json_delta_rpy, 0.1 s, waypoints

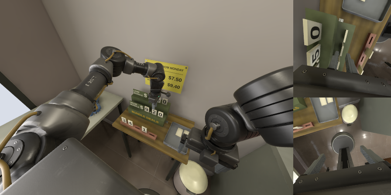R 313 -50 312, 0 0 -100, 0 -100 0, 110. L 597 245 160, 0 0 -100, -100 -4 0, 22. Base. Camera 124 42 685, 66 38 -65, 50 -87 0

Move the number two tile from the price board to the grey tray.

{"right": {"position": {"x": -0.4, "y": 0.4, "z": -0.8}}, "left": {"position": {"x": 0.1, "y": -0.1, "z": -30.2}, "rotation": {"roll": 0.1, "pitch": -0.5, "yaw": 0.1}}, "base": {"forward": 0.1, "left": 0.0, "turn_left": 0.0}}
